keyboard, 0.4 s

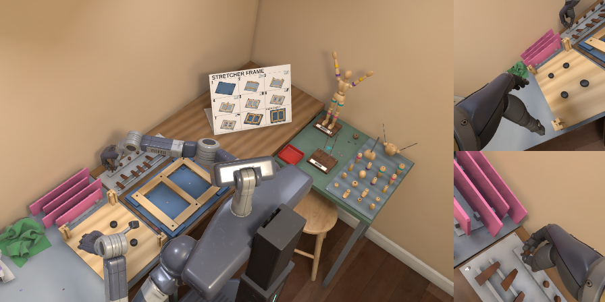R -372 1531 1186, 0 100 0, -95 0 31, 7, tips 15 35 124, 24 55 125, 6 58 125, -10 40 63, -21 39 57. L -305 1368 698, 0 100 0, 76 0 -64, 96, tips 15 12 123, 21 -106 124, 4 -106 125, -13 -107 122, -28 -104 102. Base. Camera 1571, 7 76 65, 100 -9 0

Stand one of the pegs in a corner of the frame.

R> d58 r22 s54 q11 x7 thumb 0 2 -1 index 0 -1 1 middle 0 -1 0 ring 0 0 -4 little 0 1 -4
